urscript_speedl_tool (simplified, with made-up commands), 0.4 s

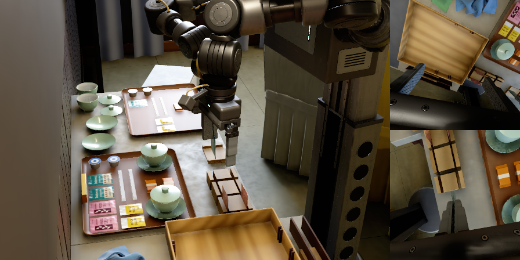R 54 806 1411, 10 94 -33, -98 4 -20, 2. L 50 604 1004, 0 100 0, -39 0 92, 110. Base. Camera 949, 0 49 87, 100 0 0

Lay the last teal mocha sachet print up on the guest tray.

right: speedl(in_tool([-0.253, 0.092, -0.082, 0.08, 0.00, 0.03]), a=5)
right: rq_move(246)
left: speedl(in_tool([0.000, 0.000, 0.000, 0.00, 0.00, 0.00]), a=5)
left: rq_move(0)
set_base([0.000, 0.000, 0.000])
